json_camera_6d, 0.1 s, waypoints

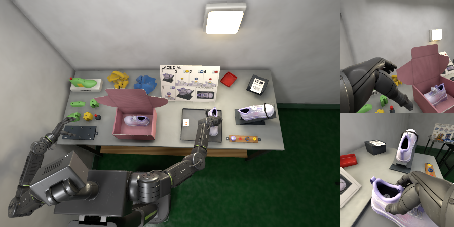R 318 23 1384, 1 -20 98, 100 9 1, 48, tips 14 7 105, 18 67 105, 3 69 105, -11 70 102, -23 67 91. L -569 80 1140, 70 -4 71, -1 100 6, 81, tips 13 10 103, 18 -89 104, 3 -90 105, -10 -90 102, -24 -88 86. Base. Camera 1389, -7 -37 -93
{"right": {"position": [0.318, 0.023, 1.384], "rotation": [0.092, -0.974, -0.205, 0.996, 0.092, 0.005], "gripper": 0.048, "thumb": [0.014, 0.007, 0.105], "index": [0.018, 0.067, 0.105], "middle": [0.003, 0.069, 0.105], "ring": [-0.011, 0.070, 0.102], "little": [-0.023, 0.067, 0.091]}, "left": {"position": [-0.569, 0.080, 1.140], "rotation": [0.715, 0.046, -0.698, -0.008, 0.998, 0.058], "gripper": 0.081, "thumb": [0.013, 0.010, 0.103], "index": [0.018, -0.089, 0.104], "middle": [0.003, -0.090, 0.105], "ring": [-0.010, -0.090, 0.102], "little": [-0.024, -0.088, 0.086]}, "base": [0.000, 0.000, 0.000]}

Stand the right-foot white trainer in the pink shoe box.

{"right": {"position": [0.294, 0.006, 1.332], "rotation": [0.013, -0.969, -0.246, 0.998, -0.004, 0.068], "gripper": 0.032, "thumb": [0.014, 0.039, 0.097], "index": [0.018, 0.053, 0.103], "middle": [0.004, 0.058, 0.103], "ring": [-0.010, 0.066, 0.102], "little": [-0.023, 0.064, 0.091]}, "left": {"position": [-0.569, 0.080, 1.140], "rotation": [0.717, 0.052, -0.695, -0.013, 0.998, 0.061], "gripper": 0.081, "thumb": [0.013, 0.010, 0.103], "index": [0.018, -0.089, 0.104], "middle": [0.003, -0.089, 0.105], "ring": [-0.011, -0.090, 0.102], "little": [-0.024, -0.088, 0.086]}, "base": [0.000, 0.001, 0.000]}
